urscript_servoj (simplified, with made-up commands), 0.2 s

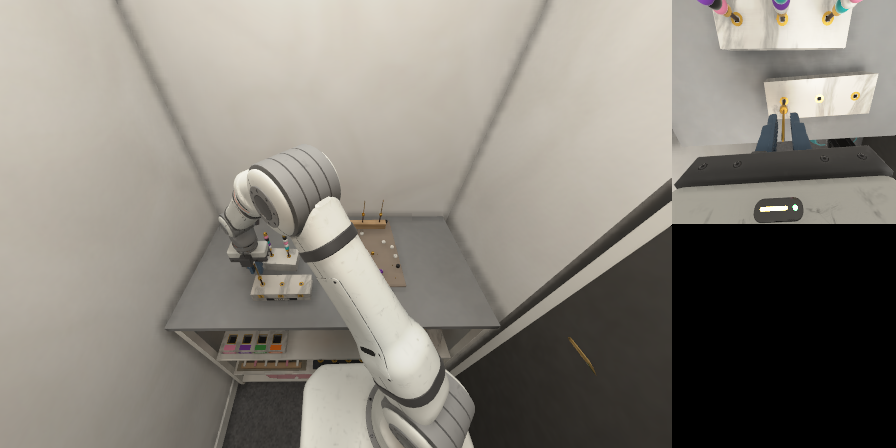R joints -46 37 98 0 44 46, 453 401 987, 0 0 -100, 0 -100 0, 17. Torso joints 581. Base. Camera 6 148 1617, 72 -2 -69, -3 -100 0
servoj([-0.7965, 0.6508, 1.7084, -0.0003, 0.7764, 0.7980])
rq_move(216)
set_torso([0.581])
set_base([0.000, 0.000, 0.0000])

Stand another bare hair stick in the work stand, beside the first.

servoj([-0.7959, 0.6519, 1.7070, 0.0010, 0.7774, 0.7966])
rq_move(208)
set_base([0.000, 0.000, 0.0002])
